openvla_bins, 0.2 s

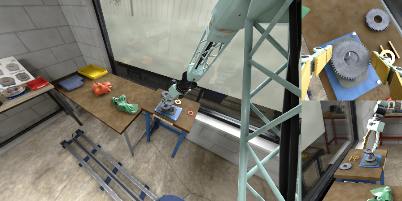R 167 -8 908, -19 34 92, 91 -30 29, 103. Camera 1595, 0 -72 -69

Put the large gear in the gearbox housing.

115 130 136 128 128 128 132
